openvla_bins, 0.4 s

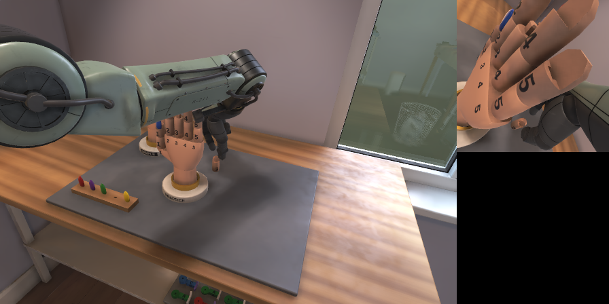R -30 -8 722, 10 80 59, -51 -47 72, 15, tips 20 32 149, 21 80 150, 8 53 90, -13 49 80. Base. Camera 1206, 6 -85 -52

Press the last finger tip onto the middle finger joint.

126 136 132 128 128 128 34 128 128 128 128 128 128 128 128 128 128 128 128 128 128 128
